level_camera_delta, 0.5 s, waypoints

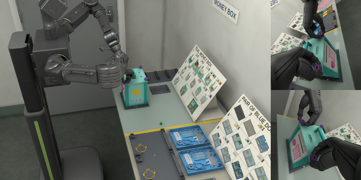R -71 906 1367, -1 100 -2, 61 2 79, 15, tips 12 27 105, 20 54 105, 5 53 105, -8 34 55, -18 33 50. L -101 906 1505, -2 100 2, -73 -3 68, 13, tips 13 -28 105, 20 -53 105, 5 -53 105, -8 -34 52, -18 -33 47. Base. Camera 1092, -1 58 82, 100 2 0

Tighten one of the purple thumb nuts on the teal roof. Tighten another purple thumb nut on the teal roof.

R501499502501590498485t503516495i499494498m500493497r500500496l501500497 L503499500497592499488t500485495i498508497m500509496r499500498l500499498 B500500500
